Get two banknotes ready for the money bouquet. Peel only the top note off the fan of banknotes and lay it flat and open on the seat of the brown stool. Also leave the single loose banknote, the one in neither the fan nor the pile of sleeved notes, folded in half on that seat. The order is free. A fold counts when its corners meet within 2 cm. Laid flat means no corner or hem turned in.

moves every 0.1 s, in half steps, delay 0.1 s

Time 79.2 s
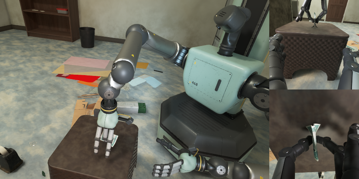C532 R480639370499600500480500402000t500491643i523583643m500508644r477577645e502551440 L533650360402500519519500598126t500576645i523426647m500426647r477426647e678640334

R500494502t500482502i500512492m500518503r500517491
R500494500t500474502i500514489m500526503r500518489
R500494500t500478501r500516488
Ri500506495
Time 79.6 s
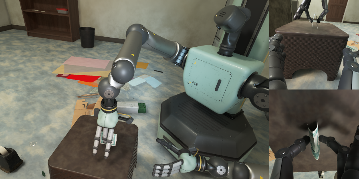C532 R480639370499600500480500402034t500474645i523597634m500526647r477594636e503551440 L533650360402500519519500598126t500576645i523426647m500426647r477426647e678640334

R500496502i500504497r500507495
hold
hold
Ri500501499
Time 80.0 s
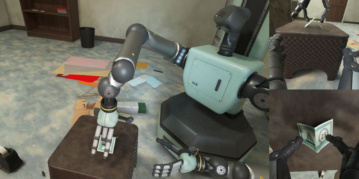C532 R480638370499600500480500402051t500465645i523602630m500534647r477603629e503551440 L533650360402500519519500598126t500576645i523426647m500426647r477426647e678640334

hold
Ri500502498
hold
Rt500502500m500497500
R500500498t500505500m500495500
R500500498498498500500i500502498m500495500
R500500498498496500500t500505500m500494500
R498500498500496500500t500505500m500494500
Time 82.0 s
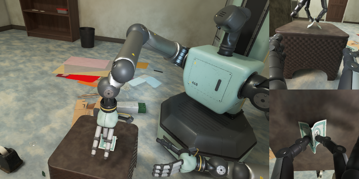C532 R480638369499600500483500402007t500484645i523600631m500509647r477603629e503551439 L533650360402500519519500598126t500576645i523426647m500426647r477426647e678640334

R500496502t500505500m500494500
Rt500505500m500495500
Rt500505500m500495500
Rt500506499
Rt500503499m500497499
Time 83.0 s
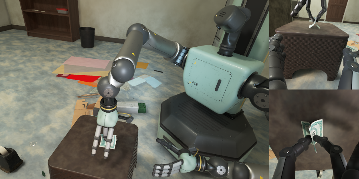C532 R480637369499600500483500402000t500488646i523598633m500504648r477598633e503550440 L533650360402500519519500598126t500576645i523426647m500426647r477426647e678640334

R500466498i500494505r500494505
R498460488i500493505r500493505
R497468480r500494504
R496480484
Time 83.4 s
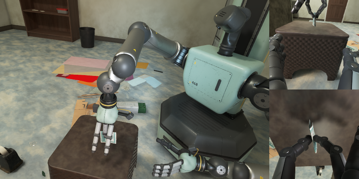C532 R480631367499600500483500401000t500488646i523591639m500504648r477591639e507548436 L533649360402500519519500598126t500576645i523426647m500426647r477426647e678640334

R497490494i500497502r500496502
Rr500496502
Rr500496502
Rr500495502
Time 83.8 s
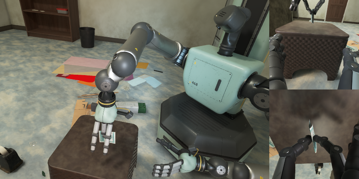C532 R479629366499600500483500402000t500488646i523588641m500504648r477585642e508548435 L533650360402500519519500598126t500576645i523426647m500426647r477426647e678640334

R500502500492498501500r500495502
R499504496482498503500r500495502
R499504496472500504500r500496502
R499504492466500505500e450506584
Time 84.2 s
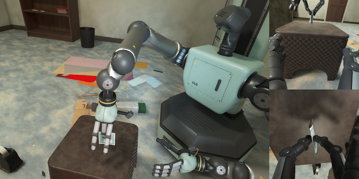C532 R479630365497599489484488402000t500488646i523587641m500504648r477579644e501548445 L533650360402500519519500598126t500576645i523426647m500426647r477426647e678640334

R499504492464500505500
R499506492464500505500
R499506492464500505500
R499508494464500505500
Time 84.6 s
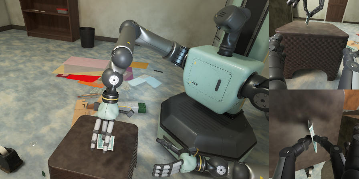C532 R479631362493594466485465407000t500488646i523587641m500505648r477577645e494550458 L533649360402500519519500598126t500576645i523426647m500426647r477426647e678640334

R499506496466500505500
R500508498468500505500
R503514504472500504500
R504524514478500503500
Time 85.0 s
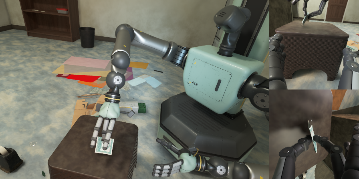C532 R478633361489582444486443419000t500488646i523587641m500505648r477577645e487558473 L533650360402500519519500598126t500576645i523426647m500426647r477426647e678640334

R505524519484500502500
R506520525492500501500e493516537
R507518531496500501500e497510533
R507512531e498508531
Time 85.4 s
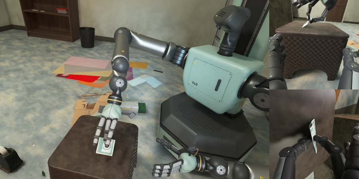C532 R480638365488577437487436424000t500488646i523587641m500505648r477577645e485564483 L533649360402500519519500598126t500576645i523426647m500426647r477426647e678640334

R507512531e500508524
R506510529
R505508521
hold
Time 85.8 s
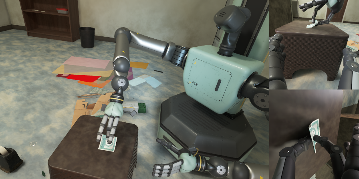C532 R481641372488576436487435425000t500488646i523587641m500505648r477577645e485566490 L533649360402500519519500598126t500576645i523426647m500426647r477426647e678640334

R500498502
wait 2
Rt500507497i500503498m500489494r500504498
Rt500493499i500507495m500507498r500514492
Rt500480499i500510492m500524499r500518490
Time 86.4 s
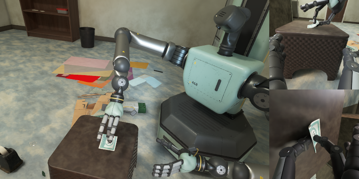C532 R481641372488576437487435425000t500488646i523588640m500505648r477579644e485566491 L533650360402501519519500598126t500576645i523426647m500426647r477426647e678640334

Rt500477499i500508494m500528499r500517489
Rt500482500i500509492r500513490
R500500502t500486500i500507494r500505495
Rt500487501m500504500r500503497
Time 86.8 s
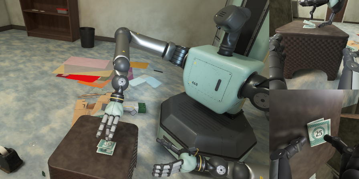C532 R481640372488576436487435425040t500474644i523599632m500531646r477597634e485566491 L533649360402500519519500598126t500576645i523426647m500426647r477426647e678640334

Rt500487501
Rt500486501
Rt500486501
Rt500485501r500505496
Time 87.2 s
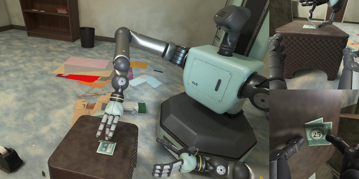C532 R481640372488576436487435425045t500470643i523602629m500533646r477595636e485566491 L533650360402500519519500598126t500576645i523426647m500426647r477426647e678640334

Rt500485502
R503506504t500485502r500504497
Rt500484502r500504496
Rr500504497
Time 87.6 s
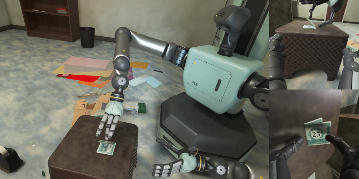C532 R481639372488576436487435425048t500467644i523602629m500533646r477599632e485565491 L533650360402500519519500598126t500576645i523426647m500426647r477426647e678640334

R501508504t500485502
Rt500484502
R503508506
R505508518
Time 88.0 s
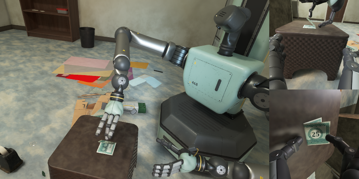C532 R481639372488576436487435425050t500466645i523602629m500533646r477602629e485565491 L533649360402500519519500598126t500576645i523426647m500426647r477426647e678640334

R507508535
R511508545
R511508547
R510502539506500499500
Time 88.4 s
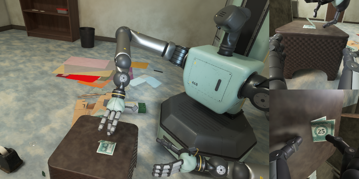C532 R482638378488576436487435425051t500464645i523602629m500533646r477602629e485566496 L533649360402500519519500598126t500576645i523426647m500426647r477426647e678640334

R506494529512500496500
R504482516519498495500t500489500
R501468506528498496500t500494500e509444452
R499460496532500495500t500503500
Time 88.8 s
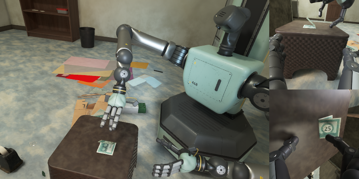C532 R483635384490584447486446417062t500454646i523602629m500533646r477602629e487559495 L533650360402501519519500598126t500576645i523426647m500426647r477426647e678640334

R499466490534500495500t500510499
R496472486536500495500t500511499
R496476486536500495500
R498478484536500495500
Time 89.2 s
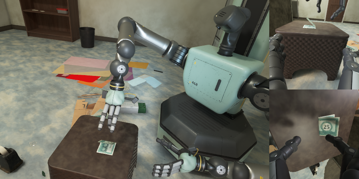C532 R483629382494594468484467407053t500462645i523602629m500533646r477602629e490550482 L533649360402501519519500598126t500576645i523426647m500426647r477426647e678640334

R498480484534500495500
R498482486528500496500
R499486490520500497500e534476432
R499492494512500498500e524482460
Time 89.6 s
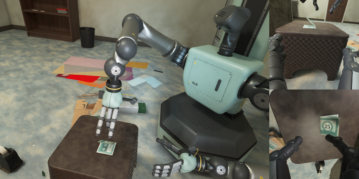C532 R482626379498600491484491402051t500465645i523602629m500533646r477602629e498542458 L533649360402501519519500598126t500576645i523426647m500426647r477426647e678640334

Re510494484
hold
hold
hold
Rt500497501i500498502m500503501r500498502
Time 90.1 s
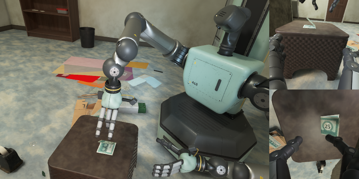C532 R482625379498600493483493402051t500465645i523602629m500533646r477602629e500541456 L533650360402500519519500598126t500576645i523426647m500426647r477426647e678640334

Rt500486504i500491508m500515503r500490508
Rt500473504i500481514m500527503r500480514
Rt500465499i500477514m500530500r500475514
Rt500473497m500526497r500481510
Rt500484497i500488505m500516497r500489505
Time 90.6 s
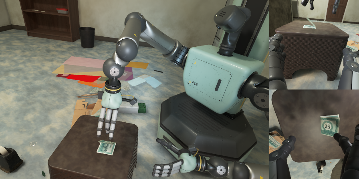C532 R482625379498600493484493402098t500442649i523586642m500558650r477585642e500541456 L533650360402500519519500598126t500576645i523426647m500426647r477426647e678640334

Rt500491497m500509498
hold
Rt500497499
R499514510510500499500
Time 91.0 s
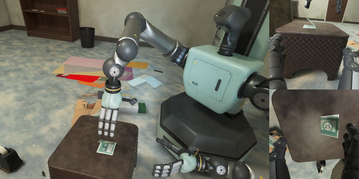C532 R482625379498600493484493402126t500426646i523575646m500574647r477575646e500541456 L533650360402500519519500598126t500576645i523426647m500426647r477426647e678640334

R497536523523500495500
R499548520521498495500e515514453
R499546510e503514477
R500538498
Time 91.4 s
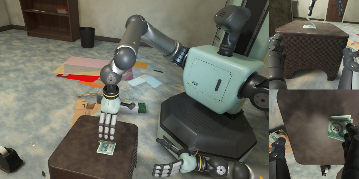C532 R482632382501600505484505401126t500424645i523574646m500574647r477574647e502543449 L533650360402501519519500598126t500576645i523426647m500426647r477426647e678640334

R498532488
R498528486
R498524488
R499520492
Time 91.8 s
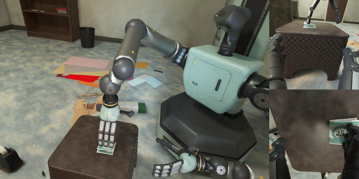C532 R481640380501600506484506401126t500424645i523574646m500574647r477574647e501548445 L533650360402500519519500598126t500576645i523426647m500426647r477426647e678640334

R499516496
R500508500
hold
hold
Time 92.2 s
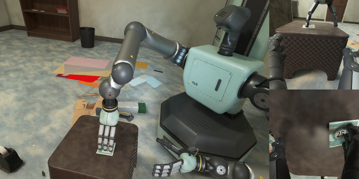C532 R481643379501600505484505401126t500424645i523574646m500574647r477574647e500549445 L533649360402500519519500598126t500576645i523426647m500426647r477426647e678640334

R503502506
R504502512m500499500
R502502516
R503502518
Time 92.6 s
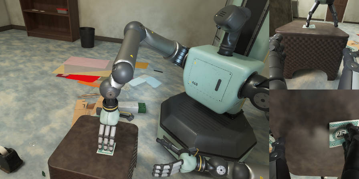C532 R482643380500600505484505401126t500424645i523575646m500575646r477575646e500549446 L533650360402500519519500598126t500576645i523426647m500426647r477426647e678640334

R502502516
R502502516i500499501r500498501
Ri500498501m500498501
hold
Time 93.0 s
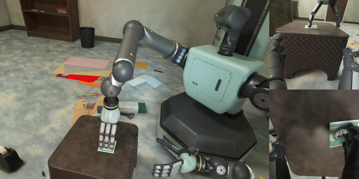C532 R482643382500600505484505401126t500424645i523575646m500575646r477575646e498549449 L533650360402500519519500598126t500576645i523426647m500426647r477426647e678640334

hold
R501490504504500499500i500497501m500498501
R499476506506500499500m500498501
R499464510i500499500m500499500r500499500
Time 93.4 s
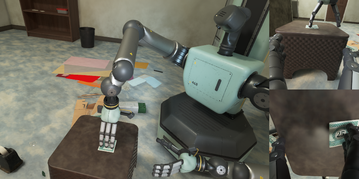C532 R482643383501600505484505401126t500424645i523574647m500574647r477574647e498548449 L533650360402500519519500598126t500576645i523426647m500426647r477426647e678640334

R503458520i500501500m500501500
R504470526r500501500
R504488526e499486520
R503510522r500501500
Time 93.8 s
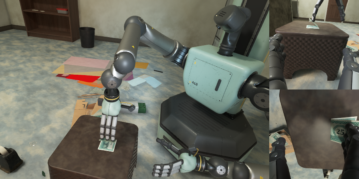C532 R482635387501600507484507401126t500424645i523574647m500574647r477573647e499544452 L533649360402500519519500598126t500576645i523426647m500426647r477426647e678640334

R505522518
R502530512
R501528504
R500524500
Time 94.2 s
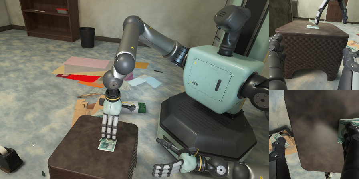C532 R483640390501600507484507401126t500424645i523574647m500574647r477574647e498545455 L533649360402500519519500598126t500576645i523426647m500426647r477426647e678640334

R500518500
R500510500
R500510502
R500510502
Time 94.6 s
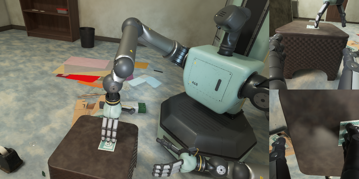C532 R483643390500600506484506401126t500424645i523574647m500574647r477574647e496547455 L533649360402500519519500598126t500576645i523426647m500426647r477426647e678640334

Ri500500499r500499500
Rm500499500
R503508504506502499500
Rm500499499r500499500
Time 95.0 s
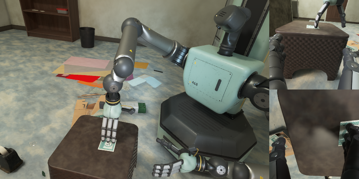C532 R483643390500600505484505401126t500424645i523574646m500574647r477575646e496547456 L533650360402500519519500598126t500576645i523426647m500426647r477426647e678640334

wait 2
R501508504i500499501m500498501r500498501
hold
R501506504r500497501
R501504504m500498502
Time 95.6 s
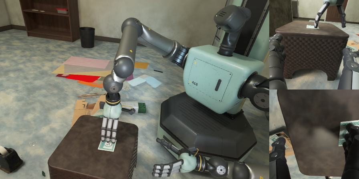C532 R483643390500600505484505401126t500424645i523574646m500575646r477575646e496548456 L533649360402500519519500598126t500576645i523426647m500426647r477426647e678640334

R501498504
R500490502m500497502
R500478502m500497501r500498501
R500468500502500500500m500499500r500501500
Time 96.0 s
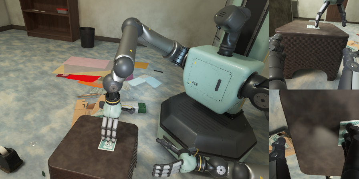C532 R483641390501600507484507402126t500424645i523574647m500573647r477573647e497546455 L533650360402500519519500598126t500576645i523426647m500426647r477426647e678640334

R501460496m500501499
R501456490
R497458482
R497466478e522484474
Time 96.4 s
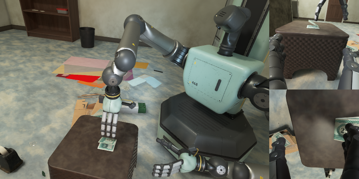C532 R482632388501600507484507402126t500424645i523574647m500573647r477574646e500543453 L533649360402500519519500598126t500576645i523426647m500426647r477426647e678640334

R498482484
hold
hold
hold
R500500498t500502500i500499500m500498500r500498500
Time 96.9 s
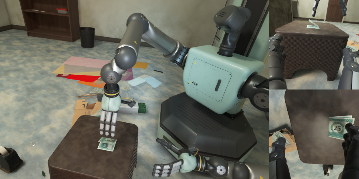C532 R482630386501600508484508402126t500424645i523574647m500574647r477574646e502541451 L533649360402500519519500598126t500576645i523426647m500426647r477426647e678640334

R497502494498498500500t500505500i500495500m500494500r500494500
R497502494t500508500i500492500m500492500r500491500
R499502494498500500500t500510500i500490500m500490500r500490500
R499502494t500510500i500490500m500490500r500490500
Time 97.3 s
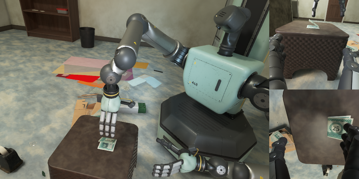C532 R482631385501600507485507401118t500431645i523567647m500566647r477566647e502542450 L533649360402500519519500598126t500576645i523426647m500426647r477426647e678640334

R499502496498500500500t500508500i500490500m500490500r500490500
R499502496t500507500i500489500m500489500r500490500
R499502496498500500500t500506500i500489500m500489500r500489500
R499502496t500507499i500489500m500489500r500489500
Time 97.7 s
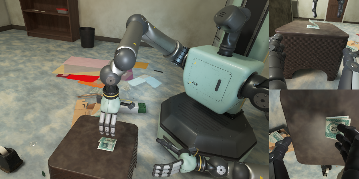C532 R482631383501600506484506401095t500440646i523554647m500553647r477554647e502542449 L533650360402500519519500598126t500576645i523426647m500426647r477426647e678640334

R499502496498500500500t500507499i500490500m500489500r500488500
R499502496t500508499i500489500m500488500r500488500
R499502496498500500500t500509500i500489500m500488500r500488500
R499502494t500510500i500489500m500488500r500489500
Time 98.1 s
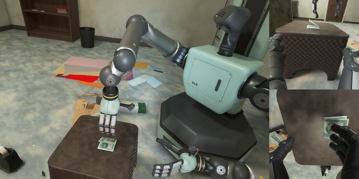C532 R481632382501600505484505401074t500448645i523541647m500540647r477540647e502543449 L533650360402500519519500598126t500576645i523426647m500426647r477426647e678640334

R499502494498500500500t500510500i500489500m500488500r500489500
R499502496t500510500i500494500m500495500r500495500
R499502496498500500500t500510500i500494500m500495500r500495500
R499502494496500501500t500511500i500495500
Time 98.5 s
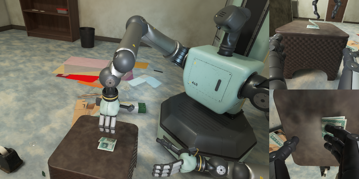C532 R481633381501600504484504401054t500458645i523531647m500529647r477529647e502544449 L533650360402500519519500598126t500576645i523426647m500426647r477426647e678640334

R499502494t500512500r500497500
R499502496t500502499i500497499m500497499r500497499
R499502496t500505499i500496499m500496499r500496499
R499500496498500500500t500503500i500500499m500500499r500499500
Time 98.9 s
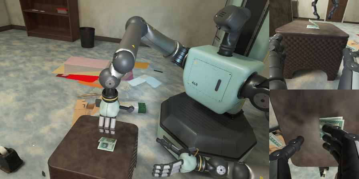C532 R481634379500600502484502401040t500468645i523526647m500526647r477526647e501544448 L533650360402500519519500598126t500576645i523426647m500426647r477426647e678640334

R501500496t500502500i500501500m500501500
R501502496498500500500t500504499i500499500m500499500r500499500
R499504494t500502500i500501500m500501500r500501500
R499508492498500500500t500503500i500499500m500499500r500499500
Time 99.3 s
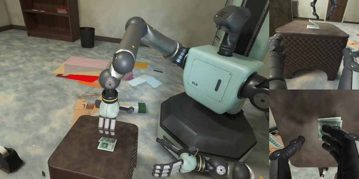C532 R481634378500600501484501401037t500471645i523525646m500525646r477525646e501545448 L533650360402500519519500598126t500576645i523426647m500426647r477426647e678640334

R499514492t500501500i500501500m500502500r500501500
R499516492r500501500
R499516490
R498520488
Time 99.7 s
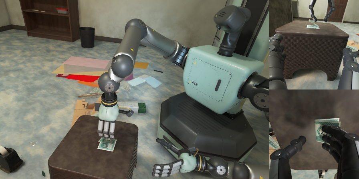C532 R480637376500600501485501401035t500473645i523525646m500526646r477525646e501547446 L533650360402500519519500598126t500576645i523426647m500426647r477426647e678640334

R498522486
R496520486
R499518490
R499514494
